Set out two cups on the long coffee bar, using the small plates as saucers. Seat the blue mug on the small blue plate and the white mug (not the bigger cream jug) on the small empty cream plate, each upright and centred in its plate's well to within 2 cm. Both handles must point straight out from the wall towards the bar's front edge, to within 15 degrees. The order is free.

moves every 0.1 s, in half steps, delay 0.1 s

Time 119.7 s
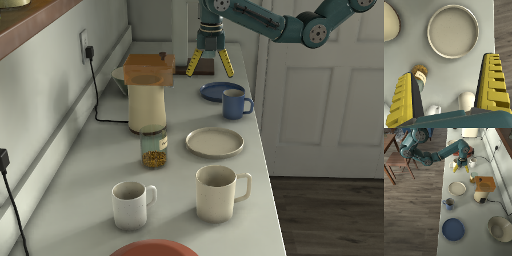C527 R514613555500600500600500498092e585578557

hold
R496502490502496500500
R488508478504488500500
R478516456508476500500
R469524434512462502500
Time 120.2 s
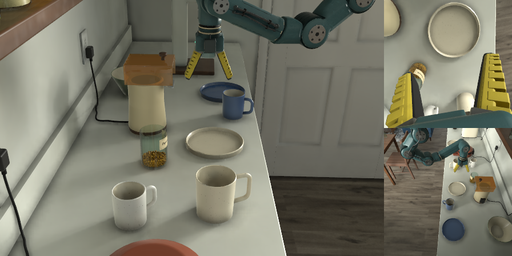C527 R512614552500600502600500505092e584578556

R461528418516448504500
R459530412518440506500
R459530412518434508500
R461530416516432512500
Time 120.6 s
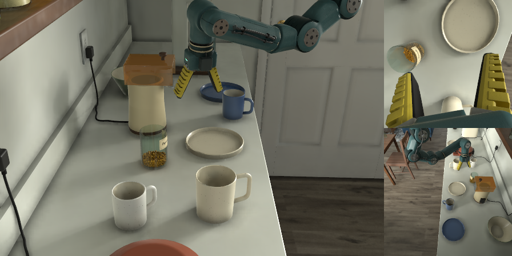C527 R503621532493599515588499548092e575579549

R461528420516432514500
R463528424514432516500
R461526424512432518500
R463526424510432520500
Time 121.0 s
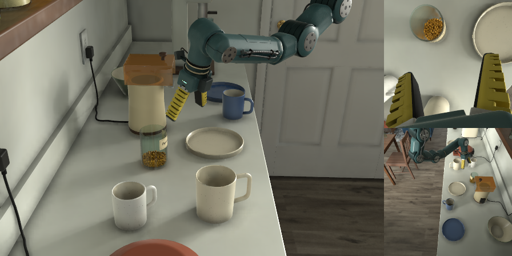C527 R494627515474595518553499585092e572581543

R463526422506432522500
R463528422504432522500
R461528420502432524500
R461528416500432524500
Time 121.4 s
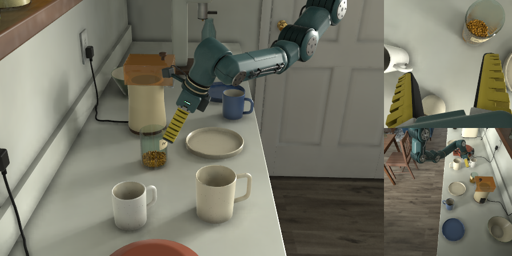C527 R487632500456590506512499599092e572583541

R461528414496434522500
R457528410492434522500
R459528414492440520500
R463524424492452516500
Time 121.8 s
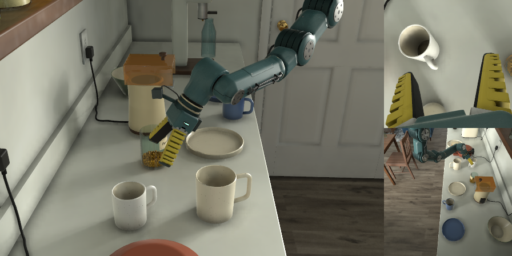C527 R478639478446581477460499592092e568585536

R470518440492466510500
R482514460494478506500
R490508478496488504500
hold
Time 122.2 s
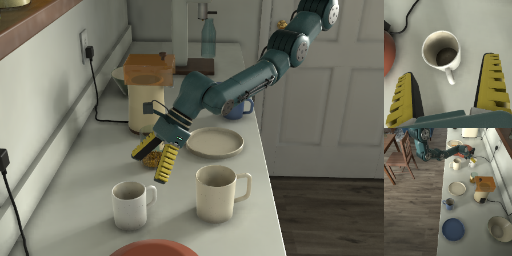C527 R473642469447577465444500583092e564584532

hold
hold
R498500498
R490502490
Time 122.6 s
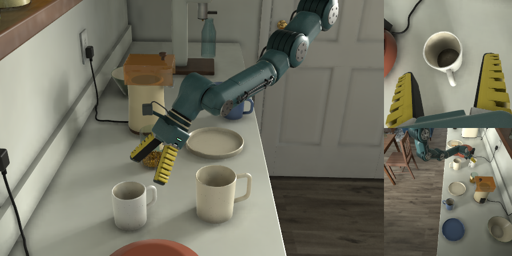C527 R473642468447577464444500583092e564584532

R478506480
R462518470
R454532464
R458536466
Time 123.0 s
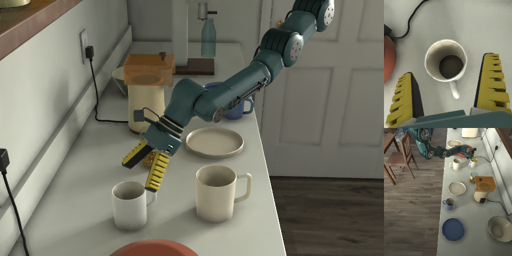C527 R466646462447577464444500583092e555580523

R468534476
R478528486
R486520492500500500463
R494512496
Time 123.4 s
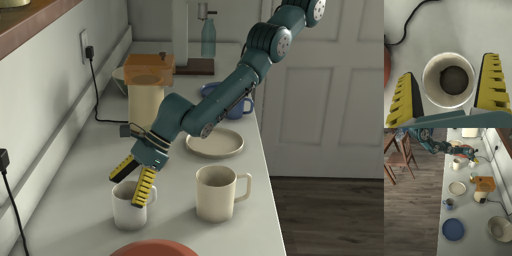C527 R460652458447577464444500583092e547575516

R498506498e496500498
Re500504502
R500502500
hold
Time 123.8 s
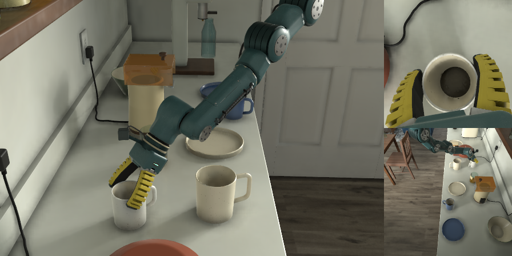C527 R460653458447577464444500583076e547575515

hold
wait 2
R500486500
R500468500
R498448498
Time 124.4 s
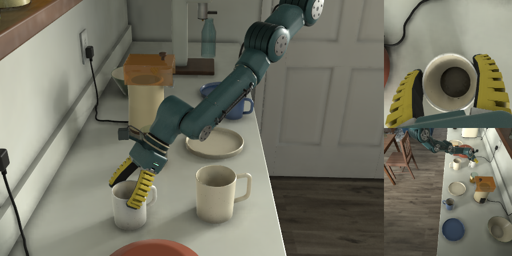C527 R460652458447577464444500583076e548576516

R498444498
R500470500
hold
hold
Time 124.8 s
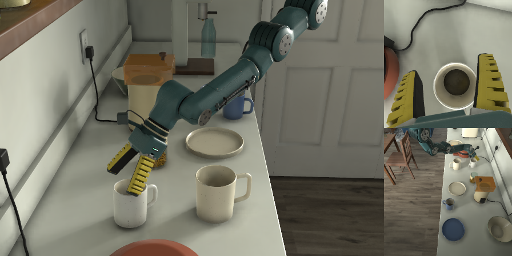C527 R460643458447577464444500583084e550575518

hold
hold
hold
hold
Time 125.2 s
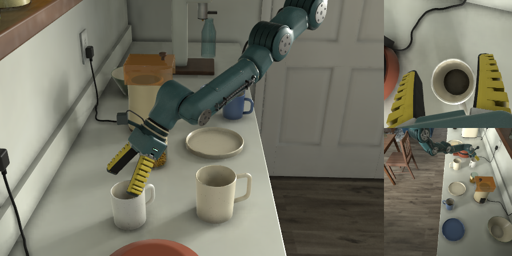C527 R460643458447577464444500583084e550575518

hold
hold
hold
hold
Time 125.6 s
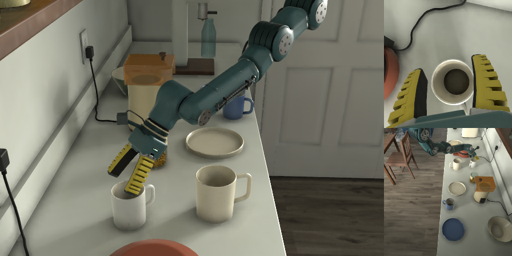C527 R460643458447577464444500583065e550575518

hold
R500500500500500500536
R500502500500498500500
R502512502500492500500
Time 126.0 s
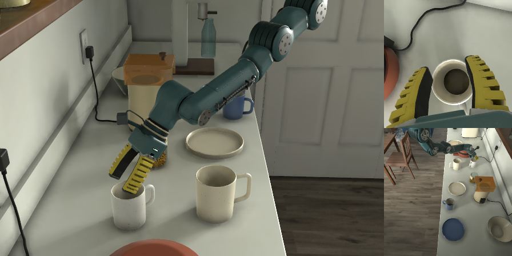C527 R460643458447577464444500583065e550575518

R504524504500488500500
R504534504500486500500
R502538502500488500500
R500532500500492500500
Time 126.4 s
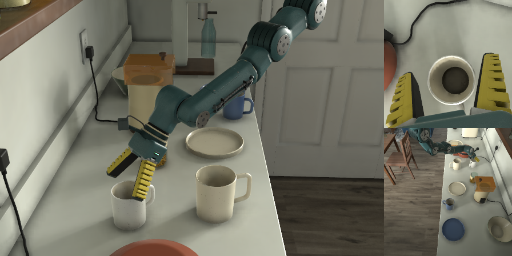C527 R461649458450577460437500578092e548575518

R500524500500496500464
R500512500
R500508500
R500504500
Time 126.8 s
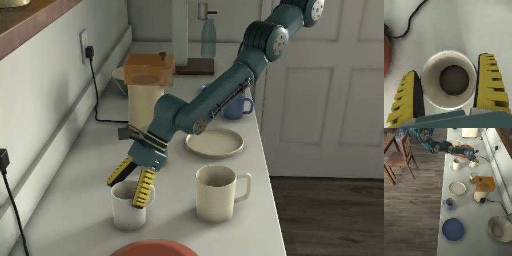C527 R461653458451577458435500576081e546575517

hold
hold
R502486502
R502468502
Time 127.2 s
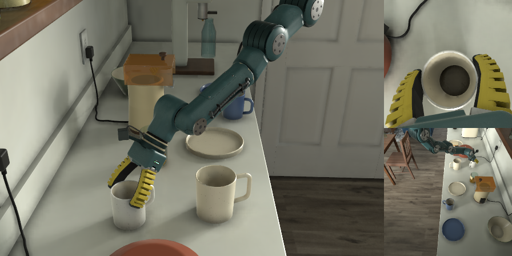C527 R461653459451577458435500576076e547575518

R498450498
R496444496
R498464498
hold
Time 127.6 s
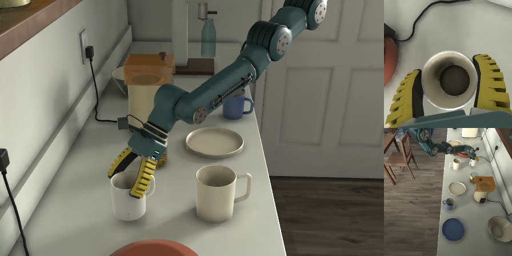C527 R461644459451577458435500576076e549575520

R500498500
hold
R502496502
R510496514498502500500
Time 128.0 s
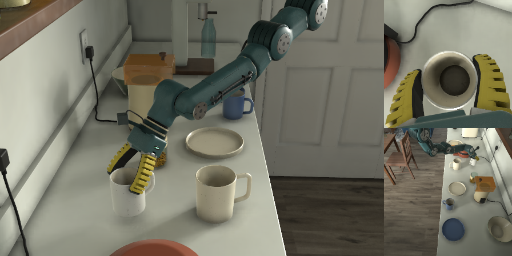C527 R461644459451577458435500576076e550576520

R522494530498506500500
R540494556500510500500e556542554
R551490576500514500500e571550571
R559492590500518500500
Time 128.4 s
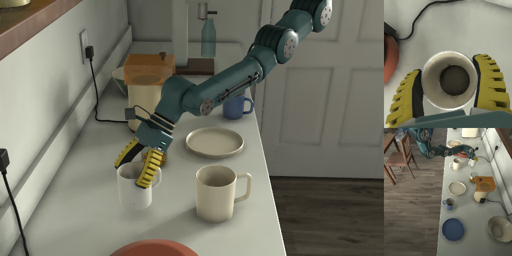C527 R466642465450577460438500578076e557581527

R559492592500520500500
R561494594500522500500
R559494594500524500500
R559496594500524500500
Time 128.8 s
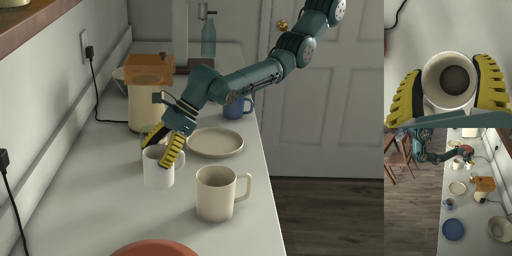C527 R481641488444577468452501588076e578589548

R557496596502524500500
R555498598502526500500
R553500598500526500500
R553502600500526500500
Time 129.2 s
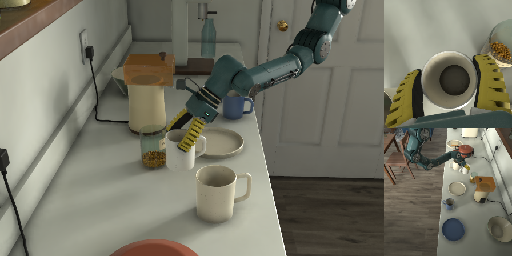C527 R491640506440577478466501594076e589590558

R553504600500524500500
R551506600500524502500
R551508602502524502500
R549512604502522500500
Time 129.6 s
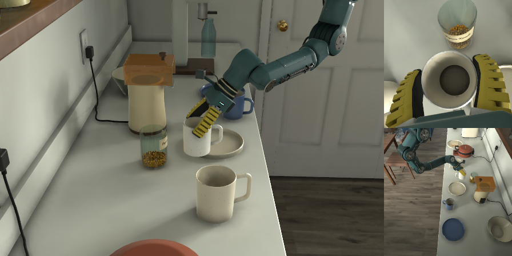C527 R503641527437576488483501599076e603587571

R545516600500520500500
R541522594500518500500
R535526584502516500500
R522532558502510500500
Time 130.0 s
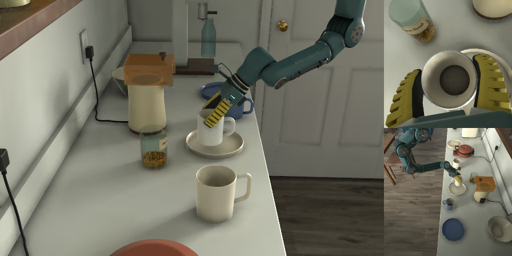C527 R513644549436576498498501600076e617582576

R512534530
R504528510
R502520504
R500510500
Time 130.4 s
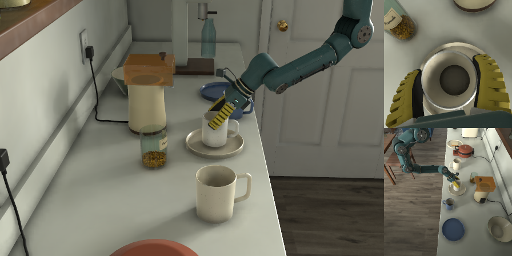C527 R516651557435576501502500600076e621582573

hold
hold
R500498500500500500500
hold
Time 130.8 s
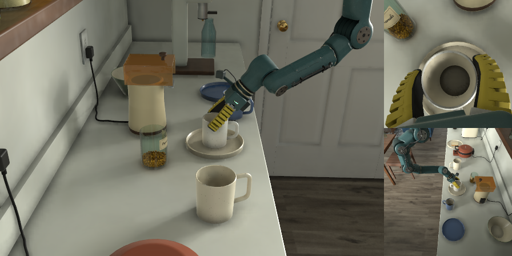C527 R516652557435576501502500600076e621583573

hold
hold
R500504500500500500510
R502504500
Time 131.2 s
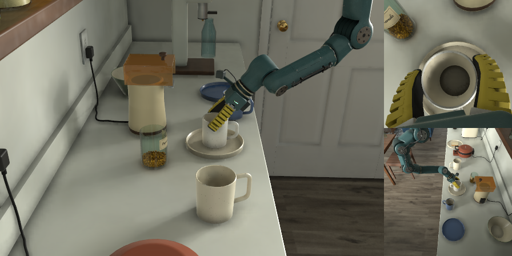C527 R516652557435576502502500600080e621583573

R512492502
R524472506500502498500
R536450520498506490500
R544438538498508482500
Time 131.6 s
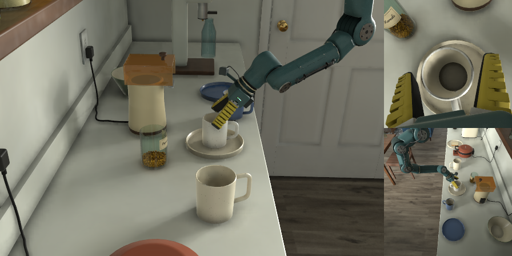C527 R519648558436577502504500600092e623581575

R542448562498512474500
R535466580498516466500
R529480584496516464500
R529492586496516464500
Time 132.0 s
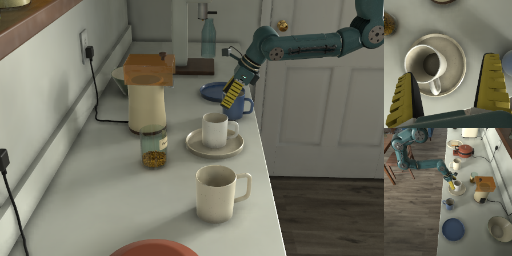C527 R528638575456590506514501599092e627581559

R529500584494518466500
R529504584494518466500
R531506588492518464500
R531506590492518464500
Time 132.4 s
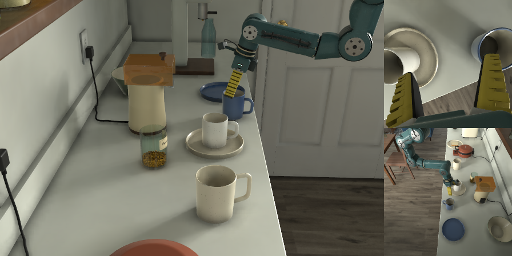C527 R534638590476597505525501597092e615585550

R529504588492516468500
R527504582492512474500
R520500562496508482500
R512500540498506488500
